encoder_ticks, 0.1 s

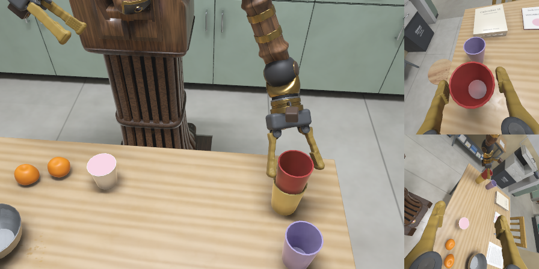R joints 127 49 69 123 124 34 -43, 404 -40 362, 18 75 -64, 92 10 38, 100. L joints 125 5 -27 106 150 -32 39, 562 452 152, 70 21 -68, 29 -96 0, 93. Torso joints 379. Camera 1069 298 785, -68 -6 -73, -9 100 0
3495,2607,2836,3453,3456,2438,1556,100,3475,2100,1738,3250,3750,1685,2496,93,379

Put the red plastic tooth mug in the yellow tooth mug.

3495,2607,2836,3453,3456,2438,1556,100,3478,2101,1738,3250,3748,1688,2496,100,379
